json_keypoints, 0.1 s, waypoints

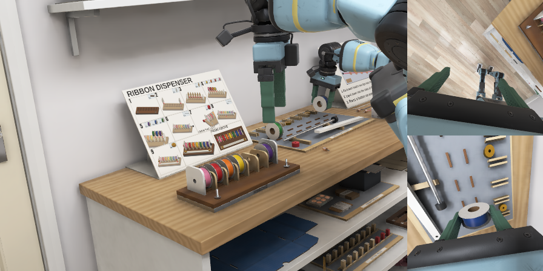R 397 -789 80, 18 -10 -98, 85 -48 21, 62. L 393 284 319, 0 0 -100, 0 -100 0, 110. Base. Camera 240 1131 523, 32 -91 -28, -95 -30 -8
{"right": {"points": [375.6, -776.9, 197.5, 362.6, -769.2, 71.6, 432.4, -808.2, 88.5]}, "left": {"points": [393.0, 283.9, 439.4, 393.0, 218.9, 319.4, 393.0, 348.9, 319.4]}, "base": [0.0, 0.0, 0.000]}

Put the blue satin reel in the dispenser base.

{"right": {"points": [375.8, -777.0, 240.4, 367.7, -772.1, 115.8, 427.2, -805.5, 130.1]}, "left": {"points": [393.0, 284.0, 439.3, 393.1, 219.0, 319.3, 393.0, 349.0, 319.4]}}
